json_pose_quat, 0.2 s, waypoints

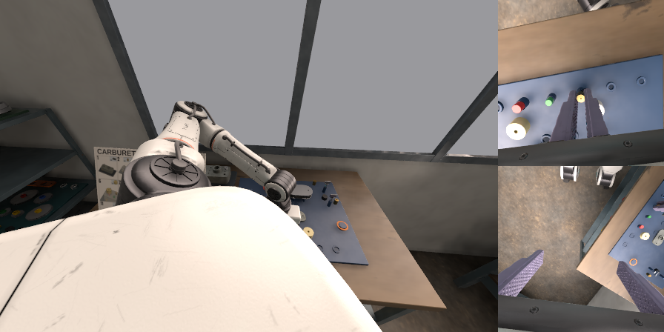R 441 5 423, 0 0 -100, 0 100 0, 128. L 274 330 39, 1 0 -100, -89 45 -1, 13. Base. Head 70 38. Camera 100 81 586, 27 74 -62, 94 -34 0
{"right": {"position": [0.441, 0.005, 0.423], "rotation": [0.000, 0.000, -1.000, 0.000], "gripper": 0.128}, "left": {"position": [0.274, 0.330, 0.039], "rotation": [0.004, -0.523, 0.853, -0.001], "gripper": 0.013}, "base": [0.000, 0.000, 0.000], "head": [1.220, 0.662]}

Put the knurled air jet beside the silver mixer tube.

{"left": {"position": [0.283, 0.349, 0.059], "rotation": [0.004, -0.554, 0.832, 0.000], "gripper": 0.000}, "head": [1.219, 0.662]}
